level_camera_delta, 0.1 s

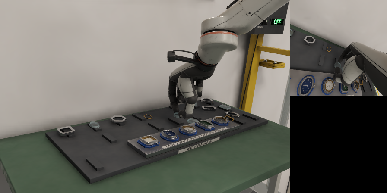R 122 324 854, 0 100 0, -28 0 96, 11, tips 24 44 155, 25 88 157, 9 63 91, -14 60 81, -31 59 73. Base. Camera 370, 2 30 95, 100 -5 0

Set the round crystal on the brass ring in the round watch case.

R513497450500500500489t501505498i501496499m500500499r499501499l501500500 B500500500
